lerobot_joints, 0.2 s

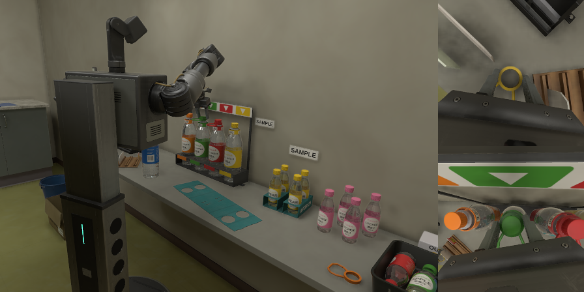R joints 117 -1 -126 74 -58 14 -8, 674 -65 336, 37 -3 -93, -8 -100 0, 49. L joints 74 59 -120 76 -20 -13 -61, 578 562 18, 49 10 -87, 21 -98 0, 49. Torso joints 778. Base. Camera -854 -828 629, 89 38 -27, 40 -91 4
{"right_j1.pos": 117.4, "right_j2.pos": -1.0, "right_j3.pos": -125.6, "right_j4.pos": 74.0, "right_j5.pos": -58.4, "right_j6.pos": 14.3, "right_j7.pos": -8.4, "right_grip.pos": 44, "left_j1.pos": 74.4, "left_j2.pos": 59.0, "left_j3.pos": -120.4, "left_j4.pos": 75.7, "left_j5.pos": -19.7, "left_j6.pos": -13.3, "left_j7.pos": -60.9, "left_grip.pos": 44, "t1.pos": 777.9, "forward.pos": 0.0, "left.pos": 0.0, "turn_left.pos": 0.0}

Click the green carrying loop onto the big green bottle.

{"right_j1.pos": 116.5, "right_j2.pos": -0.8, "right_j3.pos": -125.7, "right_j4.pos": 74.3, "right_j5.pos": -58.0, "right_j6.pos": 13.2, "right_j7.pos": -8.1, "right_grip.pos": 53, "left_j1.pos": 74.4, "left_j2.pos": 59.1, "left_j3.pos": -120.4, "left_j4.pos": 75.7, "left_j5.pos": -19.6, "left_j6.pos": -13.3, "left_j7.pos": -60.9, "left_grip.pos": 35, "t1.pos": 777.9, "forward.pos": 0.0, "left.pos": 0.0, "turn_left.pos": 0.0}
